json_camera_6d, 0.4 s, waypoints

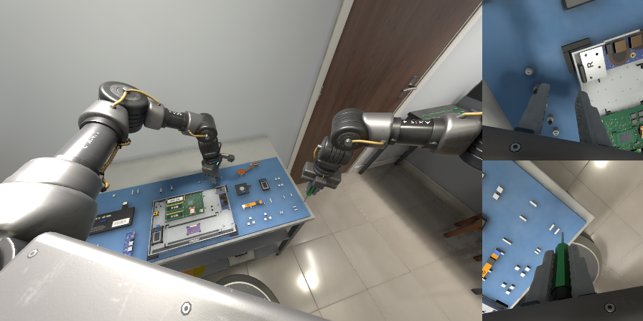R 265 113 609, 0 67 74, 92 29 -26, 16. L -123 85 770, 2 72 69, -27 67 -69, 32. Base. Head 14 48. Camera 695, 0 -67 -74
{"right": {"position": [0.265, 0.113, 0.609], "rotation": [0.386, -0.683, 0.620, 0.922, 0.288, -0.257], "gripper": 0.016}, "left": {"position": [-0.123, 0.085, 0.770], "rotation": [0.964, 0.169, -0.206, -0.266, 0.670, -0.693], "gripper": 0.032}, "base": [0.000, 0.000, 0.000], "head": [0.243, 0.836]}

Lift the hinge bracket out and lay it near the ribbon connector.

{"right": {"position": [0.265, 0.113, 0.609], "rotation": [0.386, -0.684, 0.619, 0.922, 0.288, -0.257], "gripper": 0.000}, "left": {"position": [-0.112, 0.100, 0.751], "rotation": [0.576, 0.504, -0.643, -0.816, 0.400, -0.418], "gripper": 0.032}, "base": [0.000, 0.000, 0.000], "head": [0.241, 0.836]}
